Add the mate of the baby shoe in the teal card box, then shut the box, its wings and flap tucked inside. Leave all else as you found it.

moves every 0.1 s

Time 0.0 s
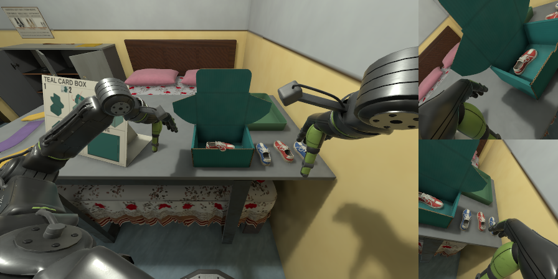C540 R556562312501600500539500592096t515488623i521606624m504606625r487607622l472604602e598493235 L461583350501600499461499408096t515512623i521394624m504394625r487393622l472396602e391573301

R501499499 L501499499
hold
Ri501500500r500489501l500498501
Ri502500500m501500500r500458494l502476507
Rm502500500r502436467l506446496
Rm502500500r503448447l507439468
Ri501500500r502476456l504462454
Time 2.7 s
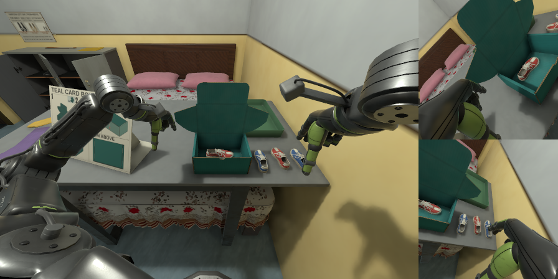C540 R556560312501600500539500592096t515488623i524605624m506606625r490540566l479539560e598493234 L461582350501600499461499408072t515512623i516395624m506456574r490460566l479461560e392573302

R500479499e500479501 L500479499e499479499
R500479499e500479501 L500479499e499479499
R500479499e500479500 L501478499e500479500
R501479499e500479500 L501478499e500479501
R501479498e500479500 L501478499e500479500
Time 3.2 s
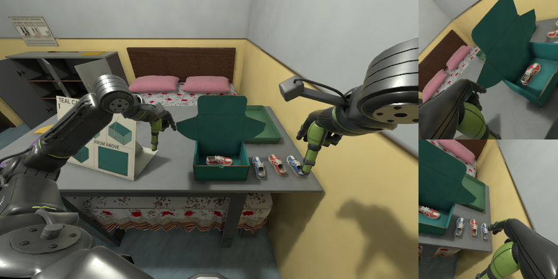C540 R556560312501600500539500592096t515488623i524605624m506606625r490540566l479539560e598493234 L461582350501600499461499408072t515512623i516395624m506456574r490460566l479461560e391573302

R501478498e500479500 L501477499e500479500
R501479499e500479500 L501478498e500479499
R501479499e500479500 L500478498e500479499
R500479498e500479500 L500479499e499479499
R500479498e500479500 L501479499e500479500
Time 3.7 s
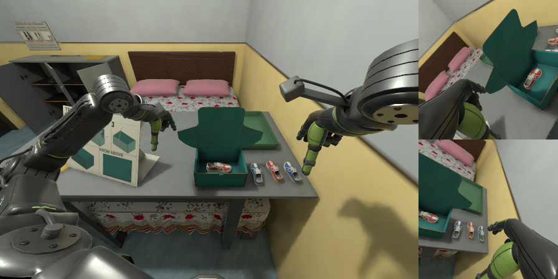C540 R556560312501600500539500592096t515488623i524605624m506606625r490540566l479539560e598493234 L461582350501600499461499408072t515512623i516395624m506456574r490460566l479461560e391573302

R501481499e500480501 L501481498e499480499
R501486499e500482502 L501486498e498482497
R500493498e500489502 L500492499e498490497
hold
hold
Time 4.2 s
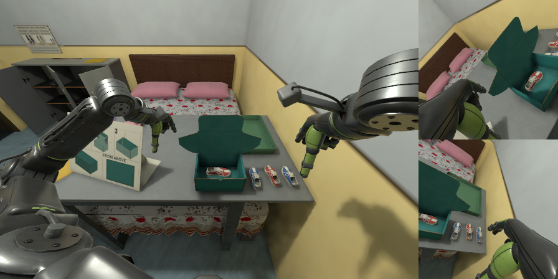C540 R556562311501600500539500592096t515488623i524605624m506606625r490540566l479539560e598493235 L461584350501600499461499408072t515512623i516395624m506456574r490460566l479461560e390573300

hold
hold
hold
R502499499 L502498499
R504499498 L505499499 B499501502
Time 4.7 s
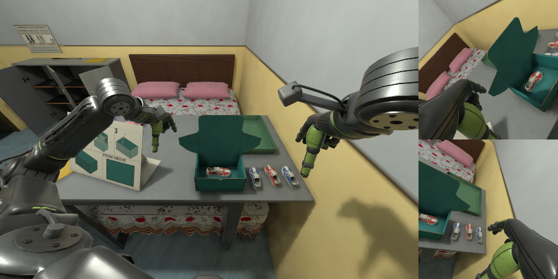C540 R556562312501600500539500592096t515488623i524605624m506606625r490540566l479539560e598493235 L461583350501600499461499408072t515512623i516395624m506456574r490460566l479461560e391574301

R507499497500501500500 L508499500500501500500 B498503504
R509498496 L510498501 B497504506
R510498496500502500500 L512498502500501500500 B497505507
R513499495500502500500 L515499502500502500500 B496507509
R517500495500502500500 L519499502501503500500 B495508511
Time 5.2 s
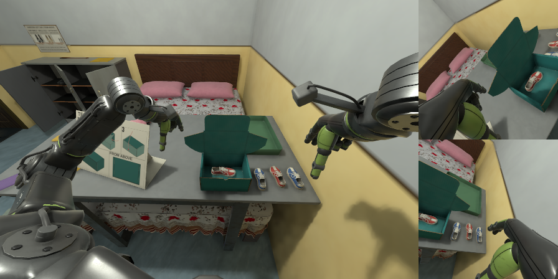C540 R561562310501600500541500591096t515488623i524605624m506606625r490540566l479539560e601494232 L467583352501600499459499409072t515512623i516395624m506456574r490460566l479461560e397577307

R518499495500503500500 L522499502501503500500 B494509513
R520499494500503500500 L524499503500502500500 B494509514
R522499493500503500500e509505487 L526499503500503500500 B493510515
R524499492500503500500e509505485 L528499503500503500500 B493511516
R524499491500503500500 L530498503500503500500 B492512517
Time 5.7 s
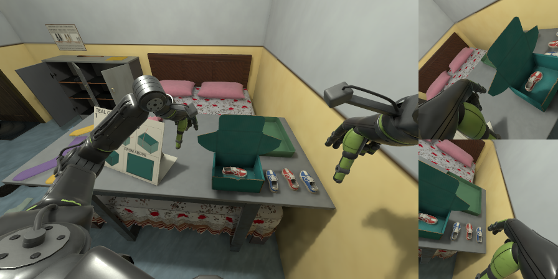C540 R574562307500600500547500589096t515488623i524605624m506606625r490540566l479539560e607497224 L482583354500600499454499411072t515512623i516395624m506456574r490460566l479461560e411580316

R525499491500504500500 L531498503500504500500 B492513518
R526499490500504499500 L532499503501504499500 B491513519
R526499490501504499500 L533499503501504499500 B491513519
R527499489500504500500 L534499501500504500500 B491514520
R527499488500504500500e509510483 L534498501500504500500 B491514520
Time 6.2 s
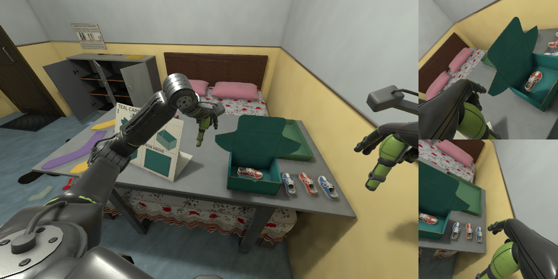C540 R588562302500600500553500585096t515488623i524605624m506606625r490540566l479539560e614504215 L501583356500600499447499415072t515512623i516395624m506456574r490460566l479461560e427581324

R526499489500504500500e508509483 L534499501500504499500 B491513520
R525498489500504499500 L533499500501504499500 B491513519
R525499488500504499500 L533499500501503500500 B492513519
R524499488500504500500 L532499500500503500500 B492513518
R523499489500503500500 L530499499500504500500 B492513518
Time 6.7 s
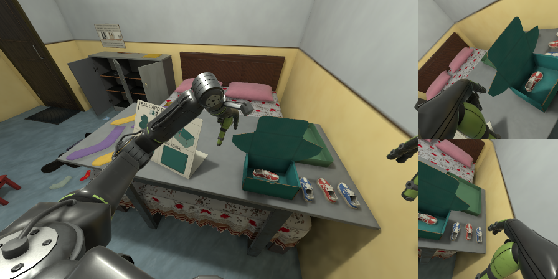C540 R601562297501600500559500581096t515488623i524605624m506606625r490540566l479539560e618511207 L517583356500600499442499419072t515512623i516395624m506456574r490460566l479461560e441580328

R521500489500503500500 L528499498500504499500 B492512517
R519499489500503499500 L525499499501503499500 B493511516
R518498490500503499500e503508489 L524499498501502500500 B493510514
R516499491500503500500e502506491 L522499498500502500500 B494509513
R513499491500502500500 L519499498500502499500 B495508512
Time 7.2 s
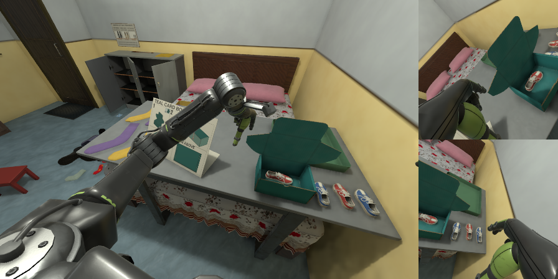C540 R612562292501600500563499577096t515488623i524605624m506606625r490540566l479539560e621517200 L532584356500600499437499422072t515512623i516395624m506456574r490460566l479461560e453578329

R511499493500502500500 L515498499500502499500 B496507510
R509499494500502500500 L513499499500502500500 B496505508
R507499495 L510499498 B497504506
R505499495500501499500 L507499497501501500500 B498503505
R502499497 L503499499 B499502503
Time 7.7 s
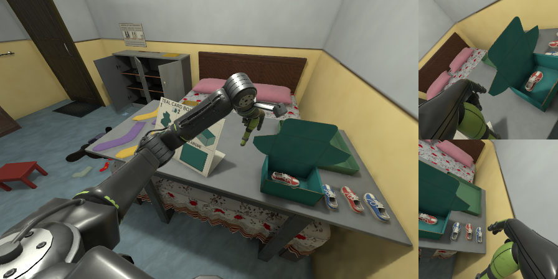C540 R617562289501600500566499575096t515488623i524605624m506606625r490540566l479539560e623521196 L539584355500600499435499424072t515512623i516395624m506456574r490460566l479461560e459577329

R500499499
R499498500 L499499500
hold
hold
hold
hold
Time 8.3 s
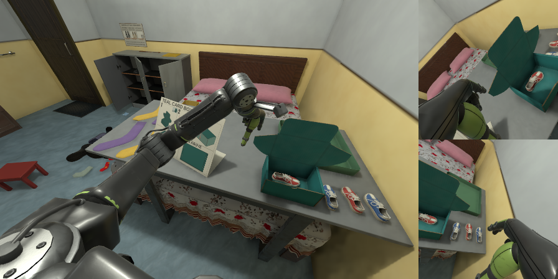C540 R618562289501600500566499575096t515488623i524605624m506606625r490540566l479539560e623521196 L539584355500600499435499424072t515512623i516395624m506456574r490460566l479461560e459577329

hold
hold
Re505510504
Re509518506
Re509520506
Re507517507
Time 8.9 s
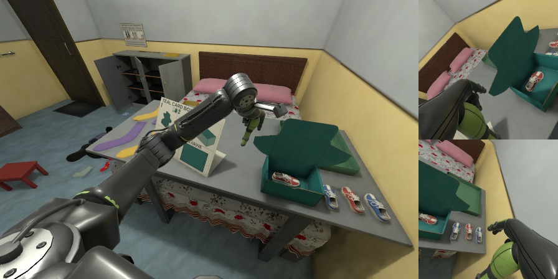C540 R618562289501600500566499576096t515488623i524605624m506606625r490540566l479539560e625528198 L539584355500600499435499424072t515512623i516395624m506456574r490460566l479461560e459577329

Re506516507
Re505515507
Re505515506
Re504513507
Re504513507
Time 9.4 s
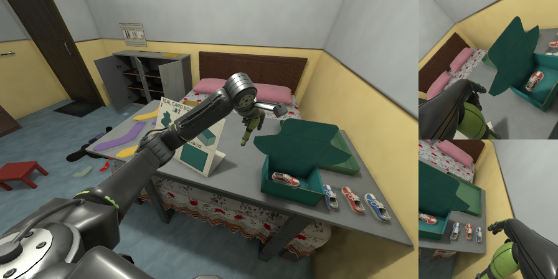C540 R618562289501600500566499575096t515488623i524605624m506606625r490540566l479539560e628536201 L539583355500600499435500424072t515512623i516395624m506456574r490460566l479461560e459577329

Re503512507
R498499500e503511506
Re503512507
Re503513507
Re502512508
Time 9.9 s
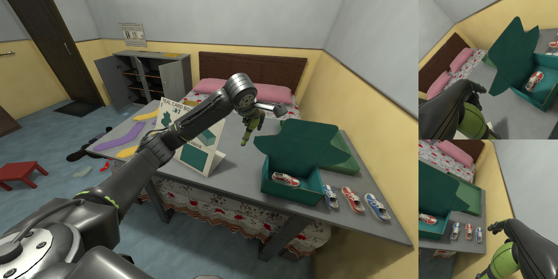C540 R618562289501600500566499575096t515488623i524605624m506606625r490540566l479539560e630543205 L539584355500600499435500424072t515512623i516395624m506456574r490460566l479461560e459577329

Re502511507
Re502513509
Re501512510
Re501513510
Re501515512
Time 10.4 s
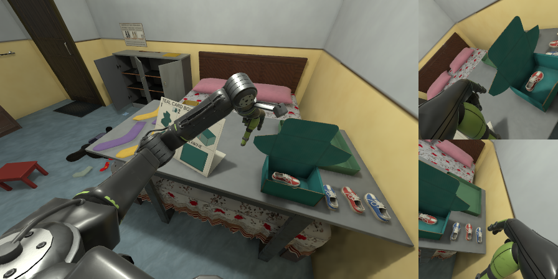C540 R618562289501600500566499575096t515488623i524605624m506606625r490540566l479539560e631549209 L539584355500600499435499424072t515512623i516395624m506456574r490460566l479461560e459577329

Re500515513
R498499500e500516514 Le501499500
R498498500500500499500e499523519
Re498522519
R498498499e497521519
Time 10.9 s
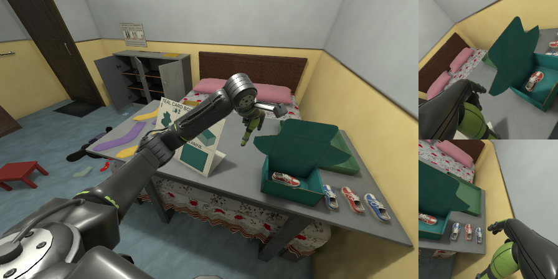C540 R618562289501600500566499575096t515488623i524605624m506606625r490540566l479539560e630559216 L539584355500600499435499424072t515512623i516395624m506456574r490460566l479461560e459577329

Re497514515
hold
hold
hold
R510515511504509503500t500510501i500486501m500489500e501500490
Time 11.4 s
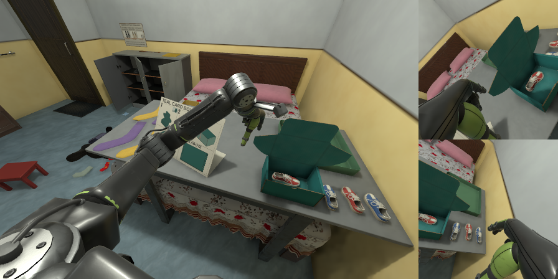C540 R618562290501600501567499574096t515488623i524605624m506606625r490540566l479539560e630563219 L539583355500600499435500424072t515512623i516395624m506456574r490460566l479461560e459577329

R521532522507518506500t500512501i500485501m500488500e501500485
R525538526508521506500t500513501i500487500m500488500e500506491
R525537526509522506500t500512500i500489500m500488500
R524538526510522506500t500513500i500490500m500488500
R523538526510522506500t500511500i500495500m500489500
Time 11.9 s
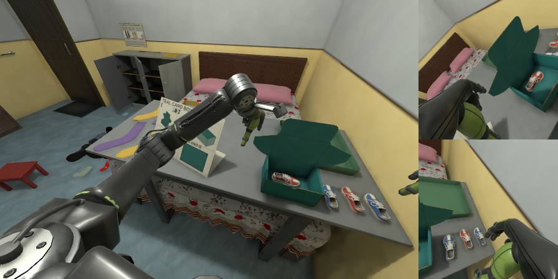C540 R632584305491598518591500542060t515509624i524582626m506585625r490540566l479539560e629568216 L539584355500600499435499424072t515512623i516395624m506456574r490460566l479461560e459577329

R523537525509521506500t500505500i500496500m500495500
R521537524508520505500t500499500i500499500m500499500
R518537521506518505500t500506500i500495500m500497500r500500498l500500499
R516536519505515504500t500502500i500499500m500498500r500500499l501500500
R514535516503513504500t500507499i500497499m500496499l500500499
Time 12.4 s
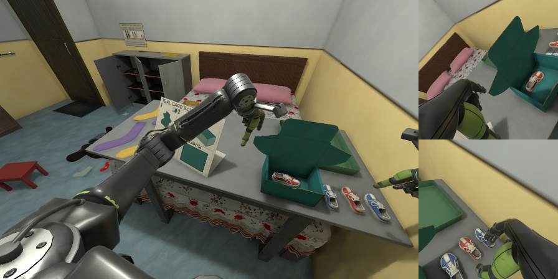C540 R643604318490594532599507510050t515515624i524579625m506580625r490540565l479539559e626578224 L539584355500600499435499424072t515512623i516395624m506456574r490460566l479461560e459577329

R511535513502512504500t500499500i500501500m501500500r500500501l500500501
R509535512502510503500t500498500m500501500
R509534511501509503500
R509533510500509503500i500501500
R509534510500509503500
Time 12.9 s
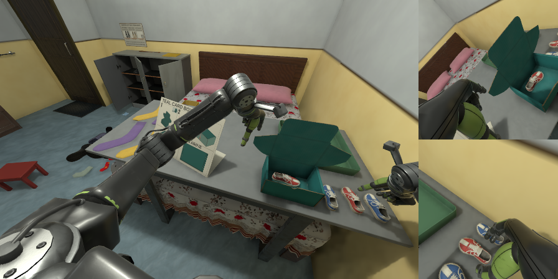C540 R649624325489593535598515491052t515514624i524580625m506580625r490540566l478539560e621586232 L539584355500600499435500424072t515512623i516395624m506456574r490460566l479461560e459577329

R509534510501509503500
R508530509501508502500
R504517505501505501500
R500504501
hold
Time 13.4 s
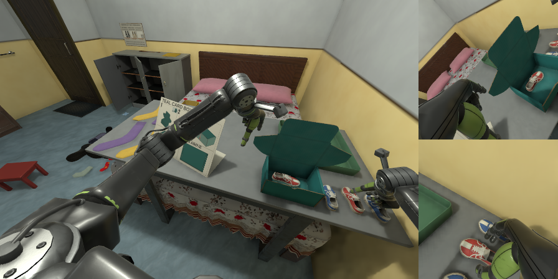C540 R652635328489592537597519482052t515514624i524580625m506580625r490540566l478539560e616590238 L539584355500600499435499424072t515512623i516395624m506456574r490460566l479461560e459577328

R499498499
hold
R499500500499500500500
R500509499494499502500
R502518498489499503500
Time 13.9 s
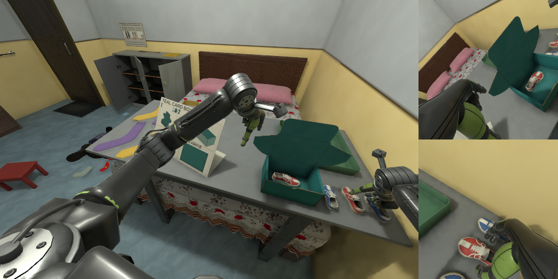C540 R653638328487594532596520482052t515514624i524580625m506580625r490540566l478539560e615590240 L539584355500600499435500424072t515512623i516395624m506456574r490460566l479461560e459577329

R501519499491499503500
R500517499495499501500
R500515498498500500500
R499514498
R498508499
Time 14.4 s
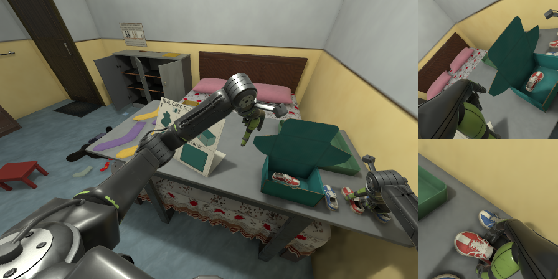C540 R653647327484596525596521481052t515514624i524580625m506580625r490540566l478539560e612591246 L539584355500600499435499424072t515512623i516395624m506456574r490460566l479461560e459577328

R498501499
hold
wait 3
Rt500505500i500495500m500495500
hold
Rt500505500i500495500
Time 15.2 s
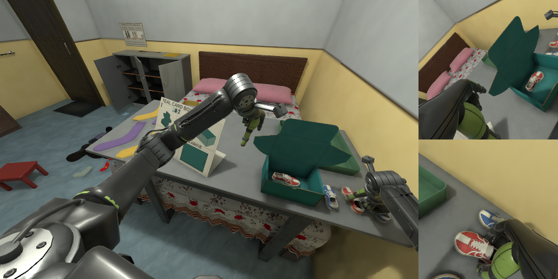C540 R653648327485596525596520481045t515517624i524577625m506577625r490540566l478539560e612591246 L539584355500600499435499424072t515512623i516395624m506456574r490460566l479461560e459577328

Rt500504500i500495500m500495500
Rt500504500i500495500
Rt500504500i500495500m500495500
Rt500504500i500495500m500495500
Rt500504500i500499500
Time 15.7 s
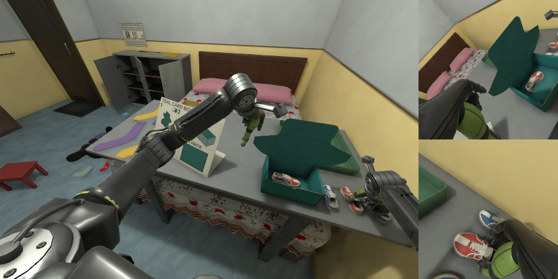C540 R653648327485596525596520481035t515521624i524571626m506571625r490540566l478539560e612591246 L539584355500600499435499424072t515512623i516395624m506456574r490460566l479461560e459577328

Rt500503500i500498500m500499500
Rt501511498i499495499m500496499r500500498l501500498
Rt501519495i499490498m500492497r500500497
Rt501522494i499489497m500491496l501501497
Rt501522494i499488497m500489496r500500497l501500497
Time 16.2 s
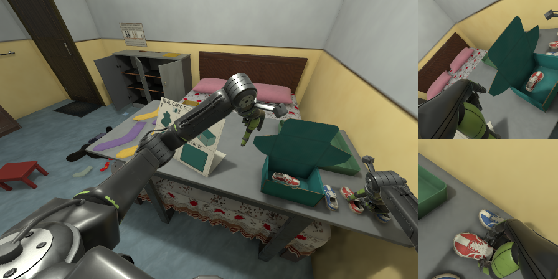C540 R653648327485596525596520481031t515524624i524570626m506569625r490540564l479539558e612591246 L539584355500600499435499424072t515512623i516395624m506456574r490460566l479461560e459577328

Rr500500497l501500497
Rr500500497l500500498
Rr500500497l500500498
hold
Rt502522494r500501497l500501498
hold
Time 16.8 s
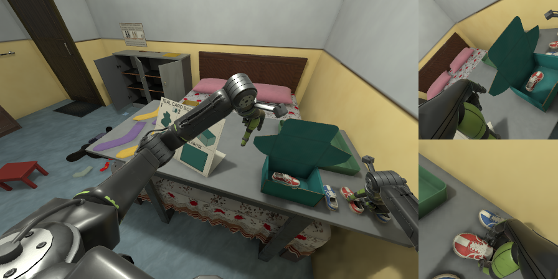C540 R653648327485596525596520481030t515524624i524569625m507569625r490540559l479540554e612591246 L539584355500600499435499424072t515512623i516395624m506456574r490460566l479461560e459577328

R498498499
R497498499r500501498l500501498
R498498499
hold
Rr500501499l500501500
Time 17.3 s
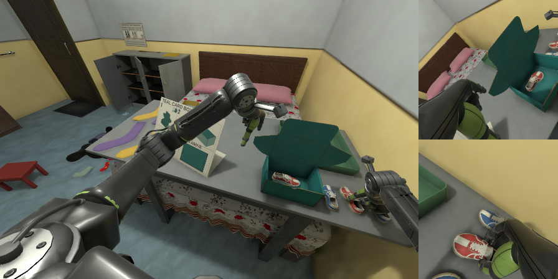C540 R653648327485596525596520481030t515524624i524569625m507569625r490542556l478541551e612591245 L539584355500600499435499424072t515512623i516395624m506456574r490460566l479461560e459577328

R499495499 L500498499t500495501i500505501
R498483499504498498500e508496491 L511491498500497497500t500488501i500511501
R497470499508497497500e514494480 L522484497501494495500t500487501i500513501
R493464496510494497500 L527481496501493494500t500487500i500513500
R487461496510490496500 L527481495501492493500t500488500i500513500e518482501
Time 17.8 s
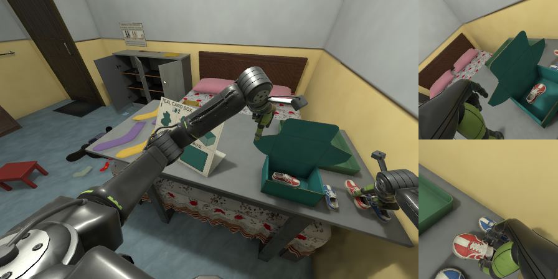C540 R651635326487593535598517490029t514525624i524569625m507569625r490542556l478542551e617589237 L549577354507600500441504419048t515497624i516411625m506456574r490460566l479461560e466574328

R476459496510485494500 L526481496501492493500t500487500i500513500e512474503
R466460496509480493500t504521494r499501500 L525481498501493493500t500487500i500513500e515476501
R460465497507477493500 L525482497500493493500t500488500i500512500e521483497
R459471501505476494500 L526482497500493493500t500490500i500506500
R459479505501475496500 L527483498501493494500t500493500i500504500
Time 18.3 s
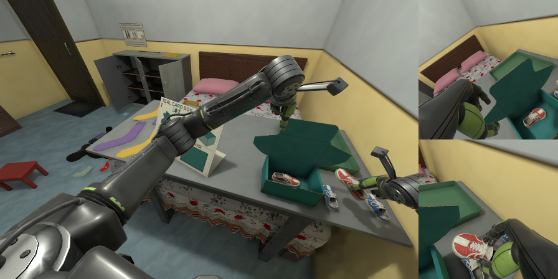C540 R632617326483590541595504531029t515525624i524569625m507569625r490543556l478542551e623586222 L565568353519598503454511412022t515479624i516428625m506456574r490460566l479461560e476563328

R458487509498475496500 L527486500501493494500t500498500i499503500
R458493513496475496500 L526490503501494495500t500501500i499500500
R458497515494475497500 L524494506501495495500t500494499i500507499m500500499r500500499l500500499
R458498515493475497500 L522498508501496496500t500499500i500501500m499500500r500500499l501500500e516490492
R458499515493475497500 L520500509501497497500t500492499i501508499m500500499r500500499l500500499e513484494
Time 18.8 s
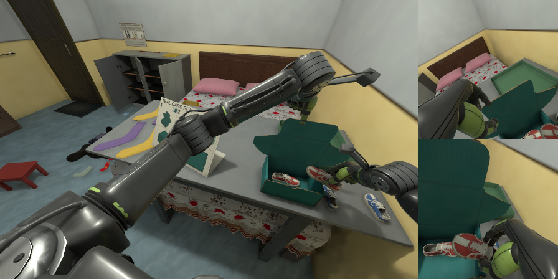C540 R609615333474594521570503571029t515525624i524569625m507569625r490543556l478542551e622585229 L580565356526596506464515408016t515475624i515432625m506457573r490460566l479461559e488558323

R459499515494476497500 L519501510500498497500t500501500i500498500m500500501r500500501l500500501e513484494
R458499514494476496500e495500515 L519502511500498497500e514485491
R458498514493476496500t504520495i498488497 L519502510501497497500e516484490
R461498514493477497500 L518502509501497497500e518487488
R475498509496486498500 L510500506e512491492
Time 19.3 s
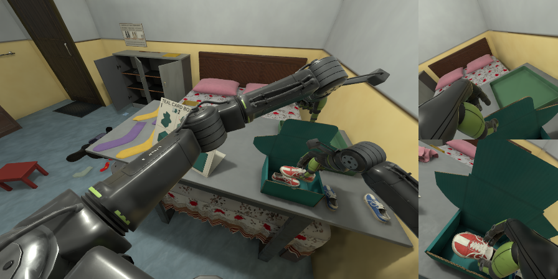C540 R589615339476597500536509593029t516525624i524569625m507569625r490543556l478542551e616583245 L590567361530595508469517406017t515475624i515431625m506456574r490460567l478461560e495549318

L501500502e504497497
R498497499501500500500 Le502500499
hold
hold
hold
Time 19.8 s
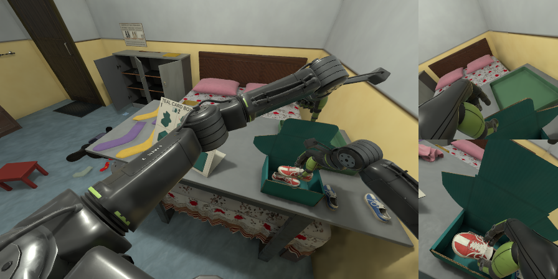C540 R587615340477597498533510594029t516525624i523569625m507569625r490543556l478542551e616583246 L591566362530595508469517406017t515475624i515431625m506456574r490460567l478461560e496548318

hold
R499499500 L497499499
L496498498
hold
hold
hold
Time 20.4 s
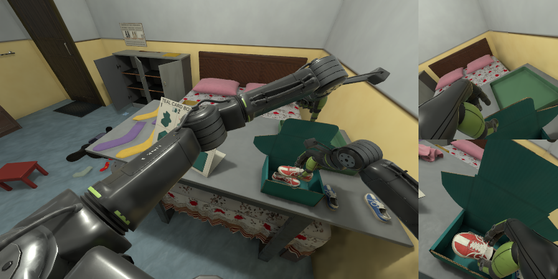C540 R587615340476597498533510594029t516525624i523569625m507569625r490543556l478542551e616583246 L591566362530595508469517406017t515475624i515431625m506456574r490460567l478461560e495548318

R499511500495500502500
R499523500491500503500 L498499499
R499531500492500502500
R499534500495500501500
R499535499497500501500
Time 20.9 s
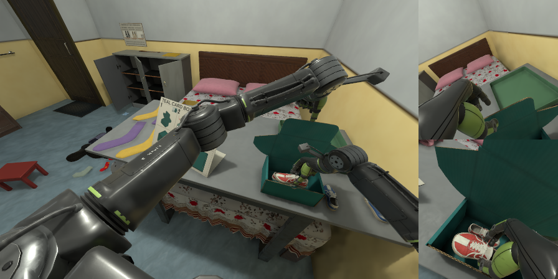C540 R587626340473595488532521592029t516525624i523569625m507569625r490543556l478542551e612587249 L591566362530595508469517406017t515475624i515431625m506456574r490460567l478461560e495549318

R499533498498500500500
R499527499
R499521499
R499516499
R498512499
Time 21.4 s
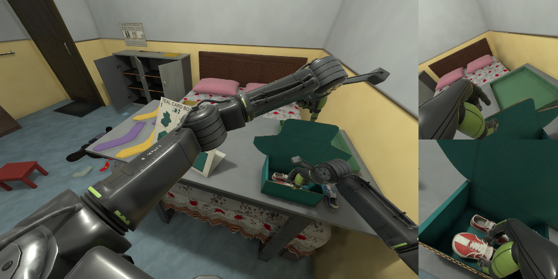C540 R587642340472595485532524592029t516525624i523569625m507569625r490543556l478542551e609592249 L591566362530595508469517406017t515475624i515431625m506456574r490460567l478461560e495548318

R498507499500500500500
hold
Rt502521494i499488497m499490497
hold
Rt501516496i499491498m499492498 L499500499t500496500i500503500
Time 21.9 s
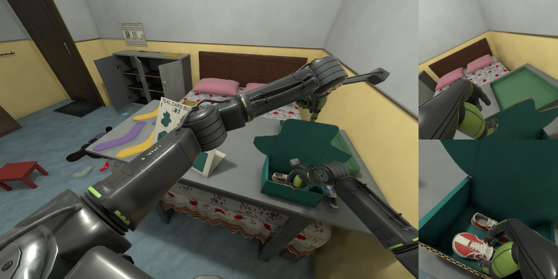C540 R587645340472595485532524592029t516525624i524569626m506569625r490543556l478542551e609593249 L591566362530595508469517406017t515475624i515431625m506456574r490460567l478461560e495548318

Rt501505499i500497499m500497499 L501505498e503500498
Rt500498500i500502500m501502500 L503512498e502500498
Rt500496500i500504500m501504500e500497502 L504515499t500497500i500503500e503499498
L504514500t500497500e504497498
R499498500 L502512500i500503500e503500498
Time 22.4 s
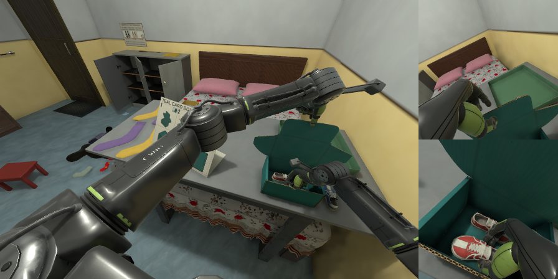C540 R587645340472595485532524592034t516522624i524572625m507571625r490543556l478542551e609592249 L593573362530595508469518406010t515470624i516434625m506456574r490460567l478461560e496548318

R498497499 L501510500t500497500i500503500e503500498
R499492499 L500506500t500497500i500503500e503501497
R499485500 L500501499i500503500e503497498
R498477499r500499502l500499501 Lt500497500i500503500
R499464501r500500503 Lt500497500i500503500
